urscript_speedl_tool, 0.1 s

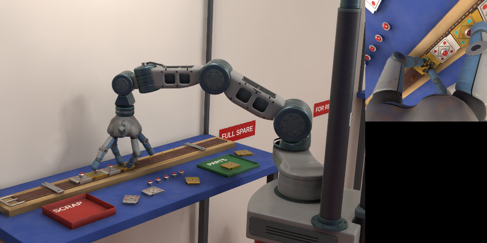R -173 659 1860, -1 100 0, -71 -1 71, 25, tips 0 -23 154, 120 0 141, 0 21 154, -116 0 145. Base. Camera 703, 1 27 96, 100 -2 0

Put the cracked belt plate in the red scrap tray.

speedl(in_tool([0.001, 0.000, -0.063, 0.00, 0.00, 0.00]), a=5)
rq_move(239)
set_thumb([0.000, 0.000, 0.000])
set_index([-0.011, 0.000, 0.006])
set_middle([0.000, 0.000, 0.000])
set_ring([0.000, 0.000, 0.000])
set_base([0.000, 0.000, 0.00])
